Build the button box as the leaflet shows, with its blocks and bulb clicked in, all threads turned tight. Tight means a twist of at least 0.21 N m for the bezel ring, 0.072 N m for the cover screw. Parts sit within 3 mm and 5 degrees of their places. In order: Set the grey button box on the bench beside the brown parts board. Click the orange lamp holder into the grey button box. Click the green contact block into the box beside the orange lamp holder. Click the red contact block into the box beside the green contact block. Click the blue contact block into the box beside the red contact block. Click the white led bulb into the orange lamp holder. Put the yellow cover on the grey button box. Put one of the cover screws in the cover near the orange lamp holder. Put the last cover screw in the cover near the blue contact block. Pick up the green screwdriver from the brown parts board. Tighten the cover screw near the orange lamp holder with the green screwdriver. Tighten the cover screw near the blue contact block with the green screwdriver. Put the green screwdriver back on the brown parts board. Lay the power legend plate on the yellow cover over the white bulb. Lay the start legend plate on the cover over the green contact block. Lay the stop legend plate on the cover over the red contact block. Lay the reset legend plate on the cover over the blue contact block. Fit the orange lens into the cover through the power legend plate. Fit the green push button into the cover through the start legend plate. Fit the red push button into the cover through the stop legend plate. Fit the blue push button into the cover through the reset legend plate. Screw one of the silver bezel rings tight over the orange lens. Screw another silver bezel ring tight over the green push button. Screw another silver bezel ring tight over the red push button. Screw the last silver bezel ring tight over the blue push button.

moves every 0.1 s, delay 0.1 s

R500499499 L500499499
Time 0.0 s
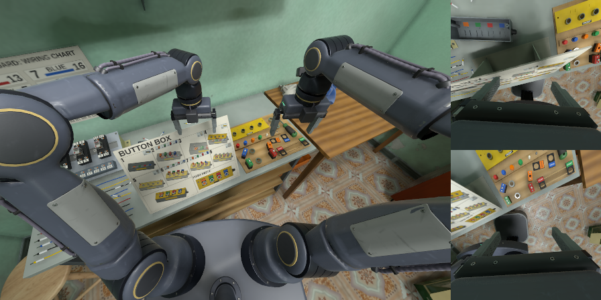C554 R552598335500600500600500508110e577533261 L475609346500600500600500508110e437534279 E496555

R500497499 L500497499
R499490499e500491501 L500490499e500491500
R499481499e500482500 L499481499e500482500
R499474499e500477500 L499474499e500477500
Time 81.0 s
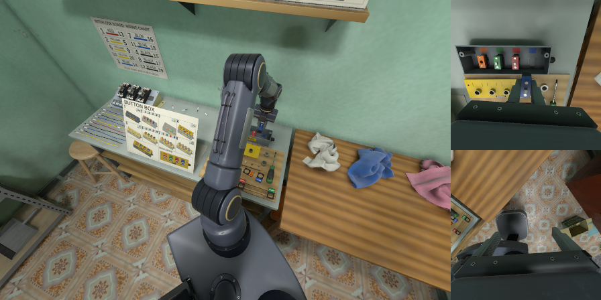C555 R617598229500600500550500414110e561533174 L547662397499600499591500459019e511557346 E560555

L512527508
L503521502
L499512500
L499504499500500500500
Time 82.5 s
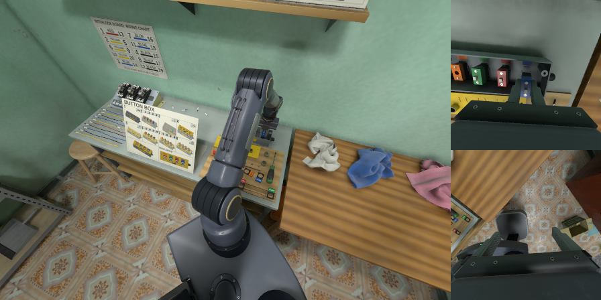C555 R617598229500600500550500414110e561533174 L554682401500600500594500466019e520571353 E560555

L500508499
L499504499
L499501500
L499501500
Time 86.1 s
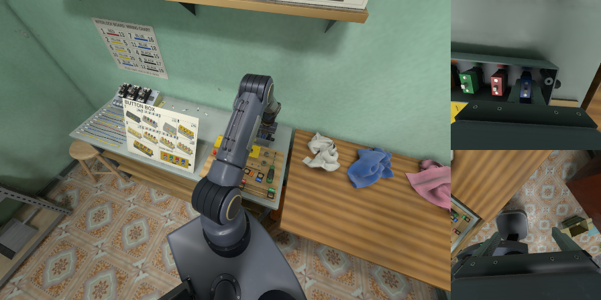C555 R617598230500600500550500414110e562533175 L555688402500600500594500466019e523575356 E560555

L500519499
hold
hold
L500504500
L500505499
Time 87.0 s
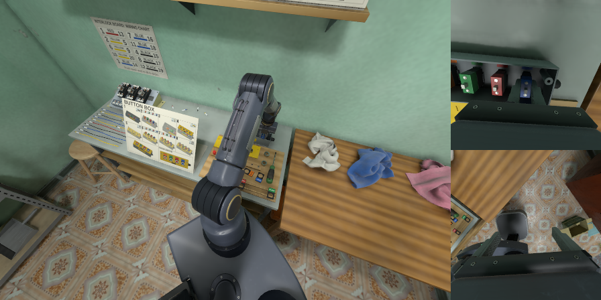C555 R617598229500600500550500414110e562533174 L555688401500600500594500466019e522575355 E560555

L500499499
hold
hold
L500497499
hold
L500496499
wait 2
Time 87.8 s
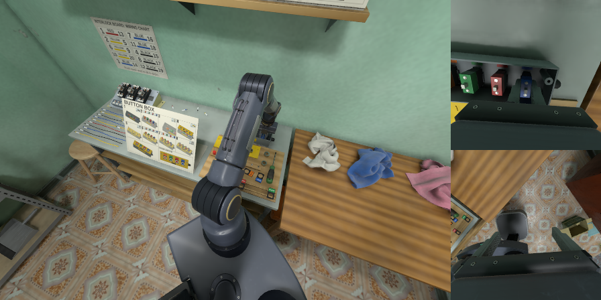C555 R617598229500600500550500414110e561533174 L555688400500600500594500466019e522574354 E560555

hold
L500499499
hold
hold
hold
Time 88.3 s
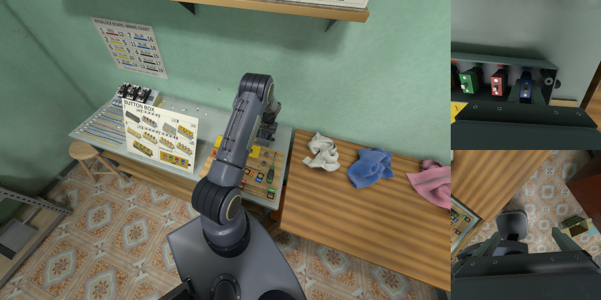C555 R617598229500600500550500414110e561533174 L555688400500600500594500466019e522574354 E560555

L499498499500500500513
hold
hold
hold
hold
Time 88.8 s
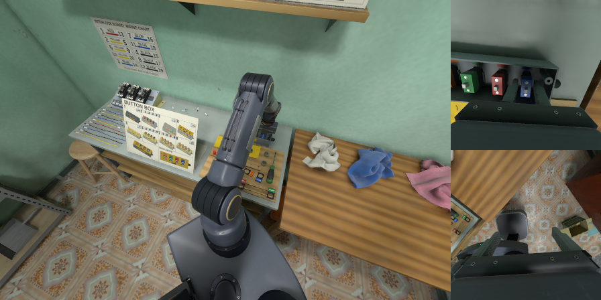C555 R617598229500600500550500414110e561533174 L555688401500600500594500466032e522574354 E560555

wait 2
L499490499
L499479500
L499465500
L498456497
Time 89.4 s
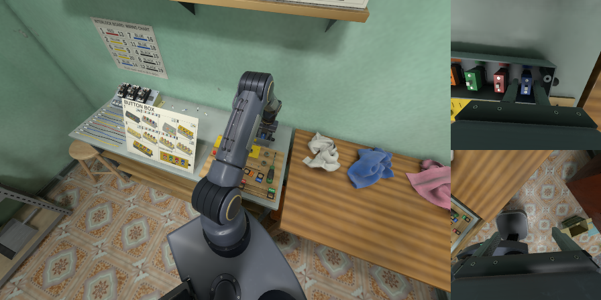C555 R617598229500600500550500414110e561533174 L555684401500600500594500466032e521572353 E560555

L493450490
L486452480500500500492
L477467466
L470483455
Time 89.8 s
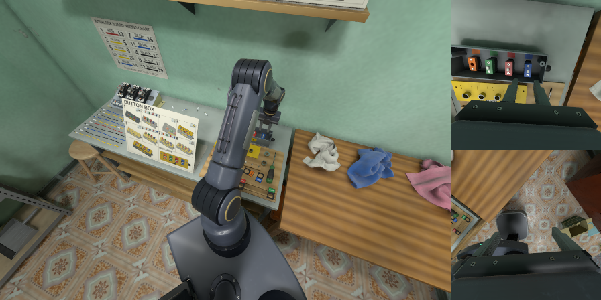C555 R617598229500600500550500414110e561533174 L553668398500600500594500466032e515559346 E560555

L466495449
L465498447
L465500448
L466504450
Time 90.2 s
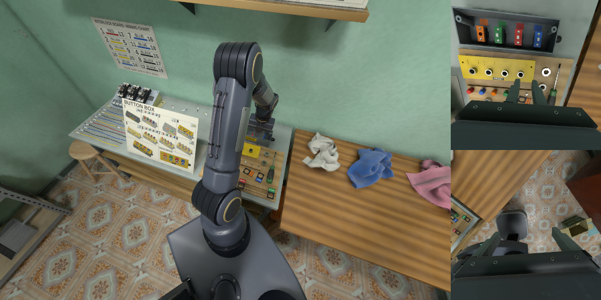C555 R617598229500600500550500414110e562533174 L539661378500600501594500466024e505545335 E560555

L472515459
L480525469
L488531482
L494533491
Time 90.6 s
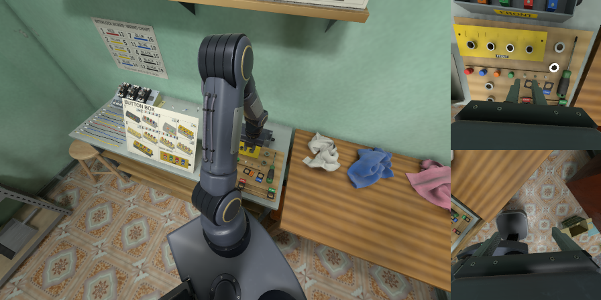C555 R617598229500600500550500414110e562533175 L528667361500600501594500466024e500541331 E560555

L498527498
L499520499
L499510499
hold
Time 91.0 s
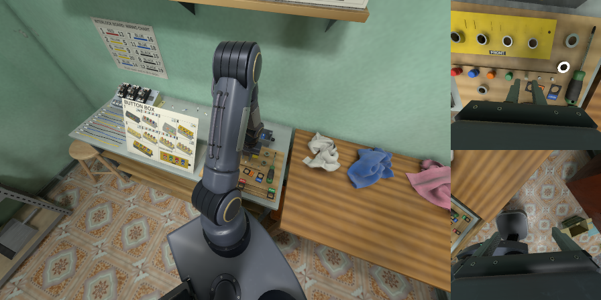C555 R617598229500600500550500414110e562533174 L526678359500600500594500466024e506547337 E560555

hold
hold
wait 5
L500509499
L500518498
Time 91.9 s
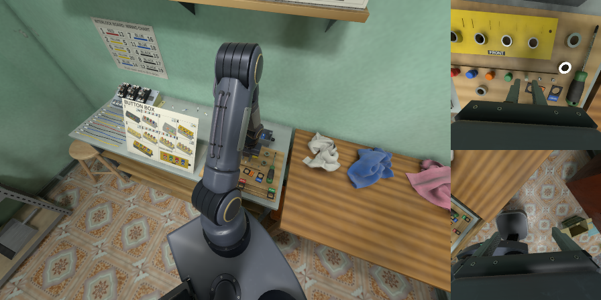C555 R617598229500600500550500414110e562533174 L526679359500600500594500466024e507547337 E560555

L500523498
L500519499
L499511500
hold
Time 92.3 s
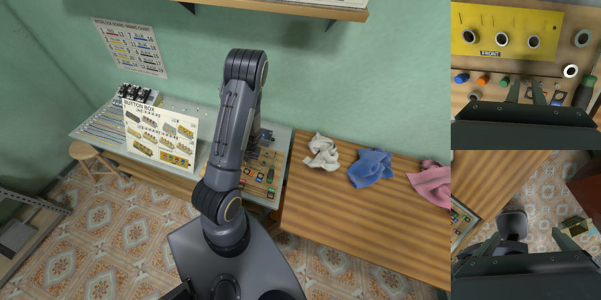C555 R617598229500600500550500414110e562533174 L527687358500600500594500466024e512553342 E560555

L500500499
L500499499500500500476
hold
hold
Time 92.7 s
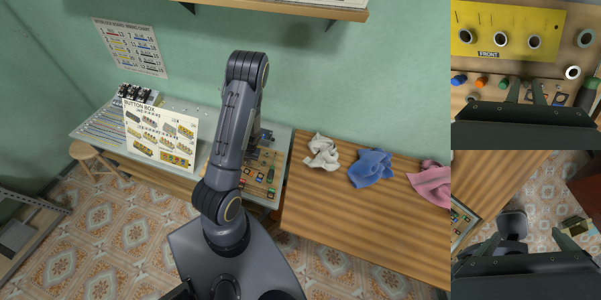C555 R617598229500600500550500414110e562533174 L527688358500600500594500466024e512554343 E560555

hold
hold
hold
hold
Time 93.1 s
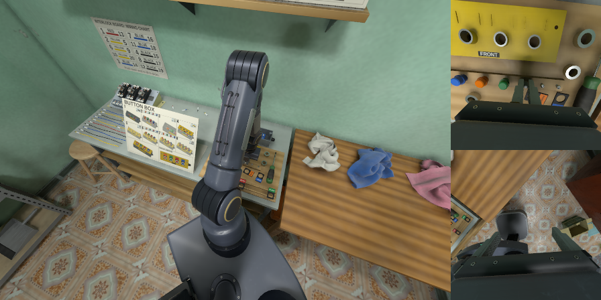C555 R617598229500600500550500414110e562533174 L527688358500600500594500466009e512554343 E560555

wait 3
L500491499
L500480499
L499465499
L499455501
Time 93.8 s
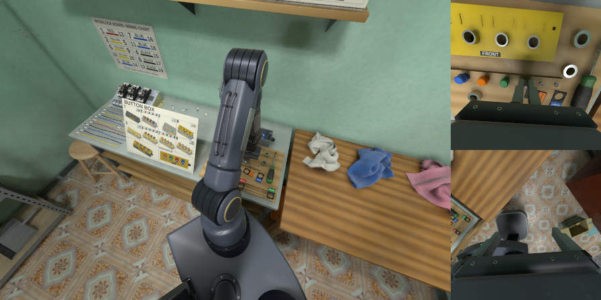C555 R617598229500600500550500414110e561533174 L527685358500600500594500466008e510551341 E560555

L497450510
L495451523
L492467540
L489483554
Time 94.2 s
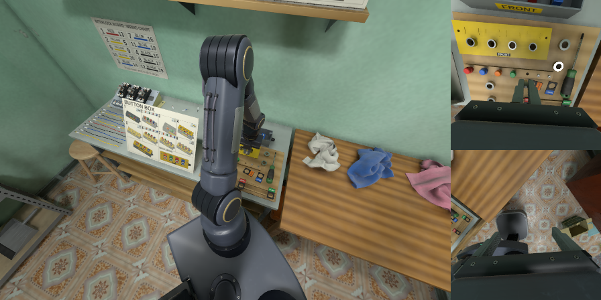C555 R617598229500600500550500414110e562533174 L526668361500600500594500466008e499541330 E560555

L487496562
L487499563
L487500562
L488501561
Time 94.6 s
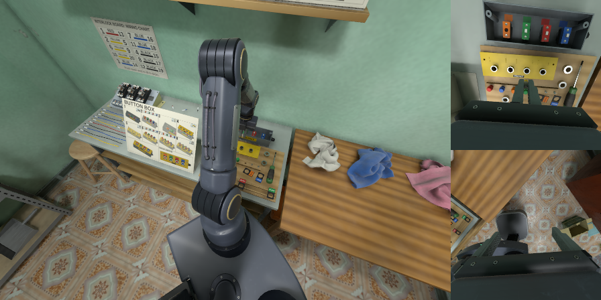C555 R617598229500600500550500414110e562533174 L522661383500600499594500466008e498546337 E560555

L489506556
L490512549
L493522534e500531525
L496529519
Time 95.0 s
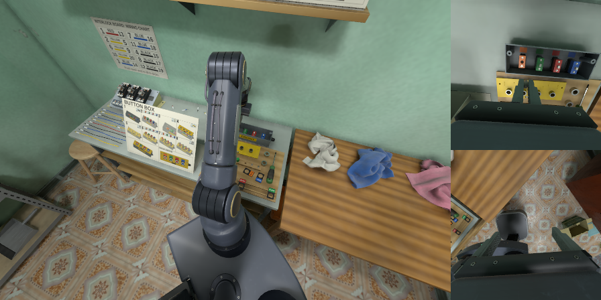C555 R617598229500600500550500414110e562533174 L517663407500600499594500466008e500558349 E560555

L498527507
L499520501
L500510499
hold
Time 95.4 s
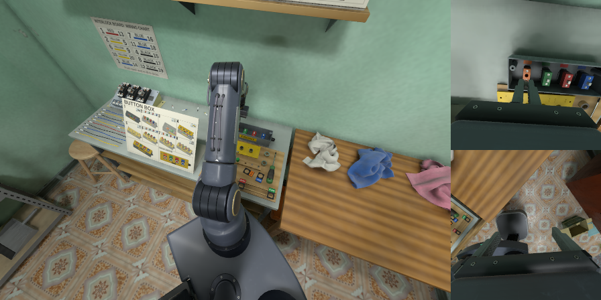C555 R617597229500600500550500414110e562533174 L516674415500600500594500466008e501567356 E560555

hold
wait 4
L500499498
L501500498
L501502498
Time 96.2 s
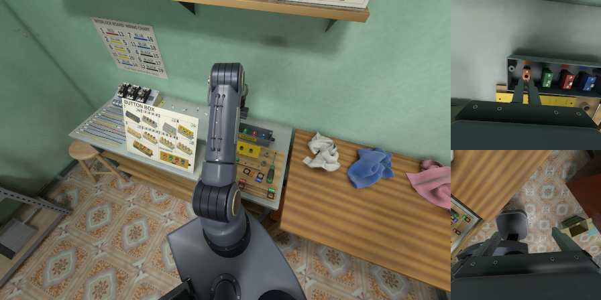C555 R617597229500600500550500414110e562533174 L516676415500600500594500466008e501567356 E560555

L500504498
L499505498
L499505499
L500505499
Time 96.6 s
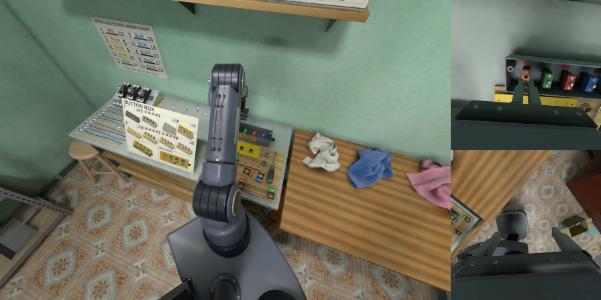C555 R617598229500600500550500414110e562533174 L516678415500600500594500466008e501568356 E560555

L500505499
L500505499
L499505499
L499504499
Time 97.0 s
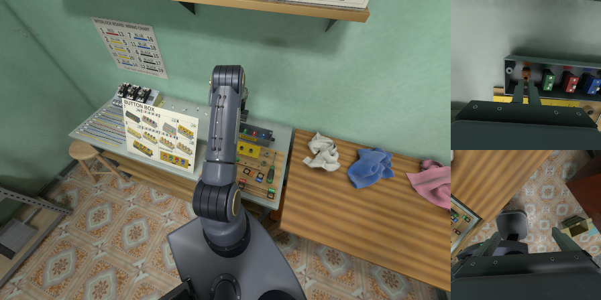C555 R617598229500600500550500414110e562533174 L516680415500600500594500466008e502570357 E560555

L500504499
L500505499
L500505499
L500505499
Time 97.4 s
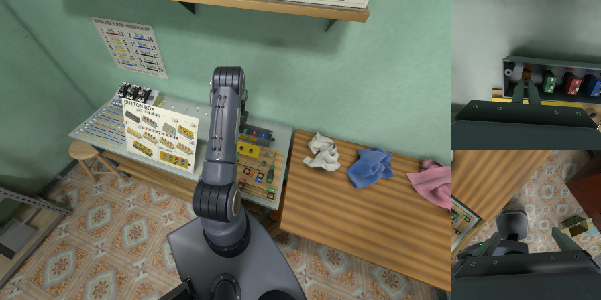C555 R617598229500600500550500414110e562533174 L516682415500600500594500466008e502571358 E560555

L500505499
L499504499
hold
L500499499
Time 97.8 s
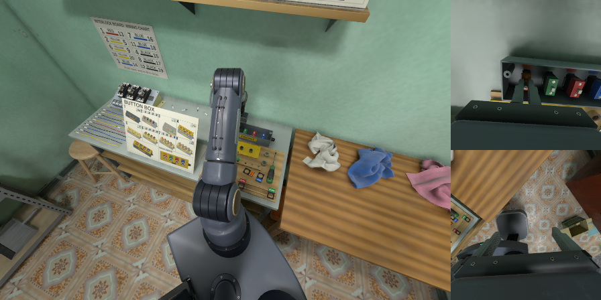C555 R617598229500600500550500414110e562533174 L516685415500600500594500466008e502573359 E560555

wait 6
L499501499
L499504499
L499507499
L500510498
L500513498
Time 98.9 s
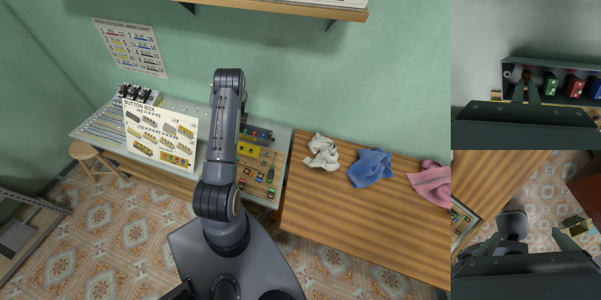C555 R617598229500600500550500414110e562533174 L516685415500600500594500466008e502573359 E560555

L499516498
L499518498
L499518498
L499518498
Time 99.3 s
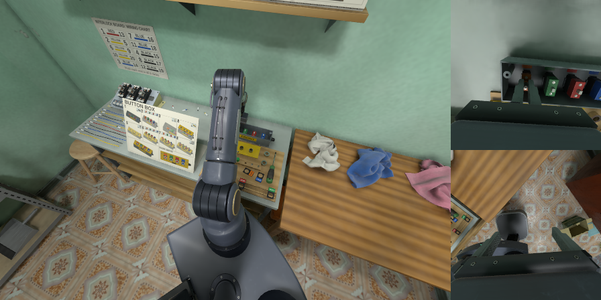C555 R617598230500600500550500414110e562533175 L516685416500600501594500466009e502574360 E560555

hold
hold
L499504500
L499505498
L500503498
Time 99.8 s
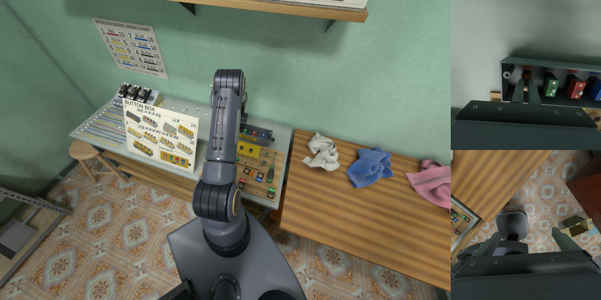C555 R617598229500600500550500414110e562533175 L516685416500600501594500466009e502574360 E560555

L500500498
L500499498
hold
hold
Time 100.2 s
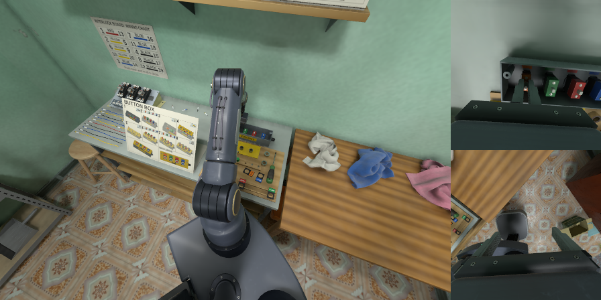C555 R617597229500600500550500414110e562533174 L516685415500600500594500466008e502573359 E560555

L499498498
L499497498
hold
hold
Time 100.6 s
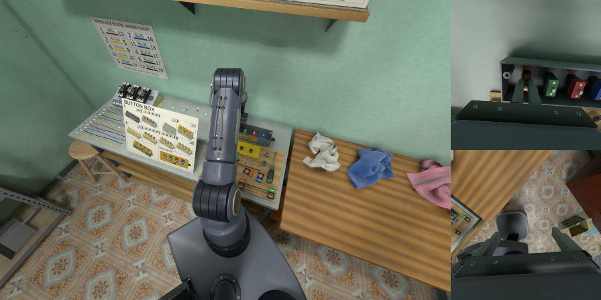C555 R617597229500600500550500414110e562533174 L516685414500600500594500466008e502573359 E560555

L500497499
hold
hold
L500497499500500500514
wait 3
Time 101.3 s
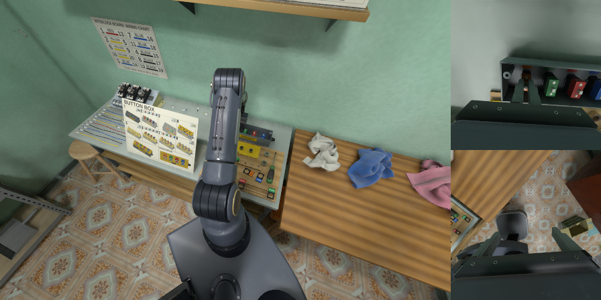C555 R617597229500600500550500414110e562533174 L516685414500600500594500466008e502573359 E560555

hold
hold
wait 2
L499491499
L499480499
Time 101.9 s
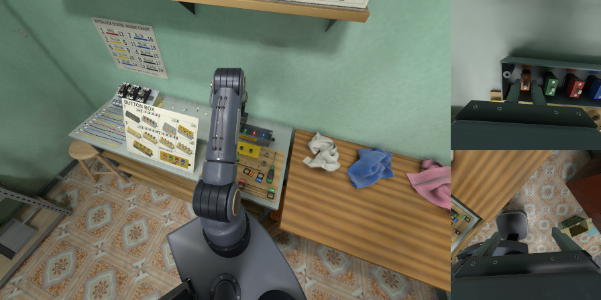C555 R617597229500600500550500414110e562533174 L516685414500600500594500466022e502572359 E560555

L499465498
L499456494
L499454481
L499459466500500500540
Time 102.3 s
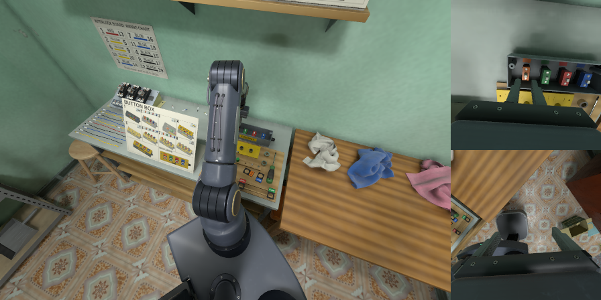C555 R617597229500600500550500414110e562533174 L516673414500600500594500466022e501565354 E560555

L499474450500499500540
L499491442499499500540
L499509446499499500540
L499520457500500500540
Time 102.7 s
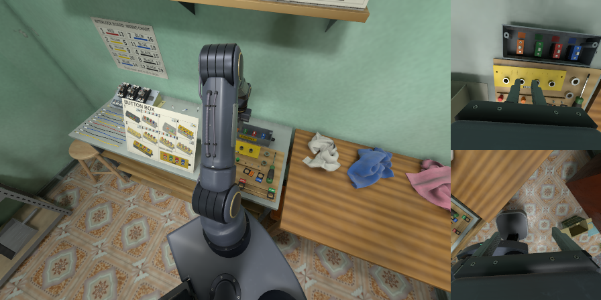C555 R617598229500600500550500414110e562533174 L516662393500600500594500467029e497550342 E560555

L500529472500500500540
L499531487499500500540
L499528495499500500531
L499520498
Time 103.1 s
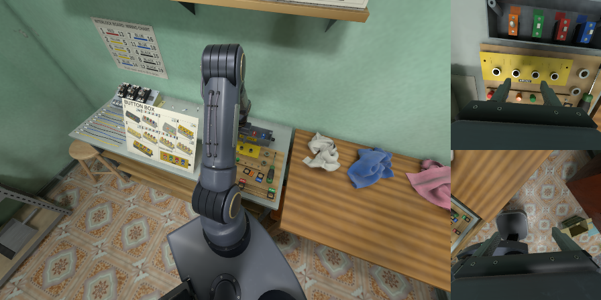C555 R617598229500600500550500414110e562533174 L516674384500600500595500467062e498550342 E560555

L500510499
hold
hold
hold
L499499499
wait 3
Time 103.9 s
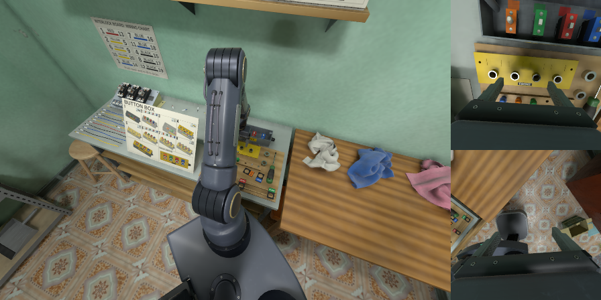C555 R617598229500600500550500414110e562533174 L516678384500600500594500467094e500553345 E560555

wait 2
L500505500
L500512500
L500518500
L500520500
L500518500
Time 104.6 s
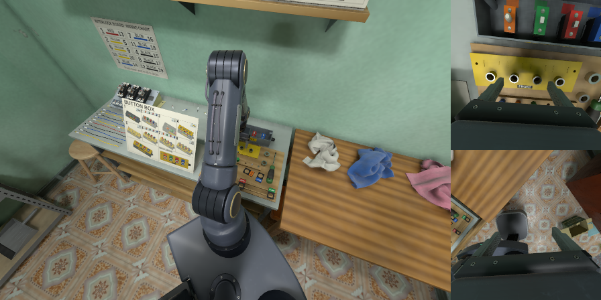C555 R617598229500600500550500414110e562533174 L516682384500600500594500467094e501556347 E560555

L500513500
L499506499
hold
hold
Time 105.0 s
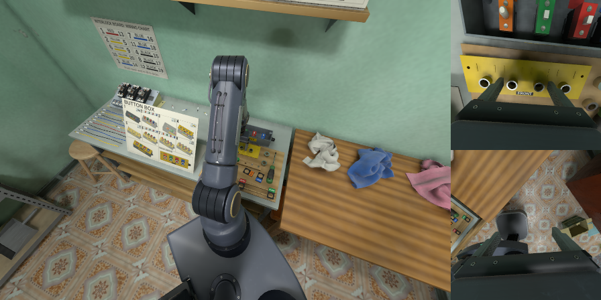C555 R617598229500600500550500414110e562533174 L516688384500600500594500467094e503560351 E560555

L500499499500499500493
hold
hold
hold
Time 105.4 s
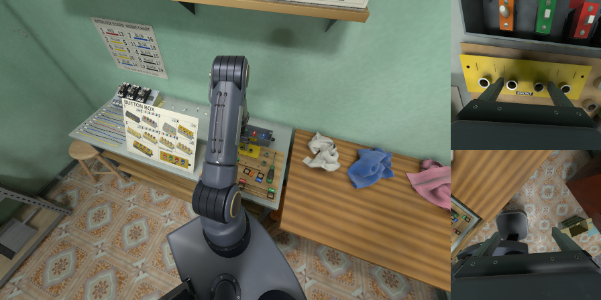C555 R617598229500600500550500414110e562533174 L516688384500600499595500468094e503560351 E560555

L499499499501500500493
hold
L500499499500500500493
hold
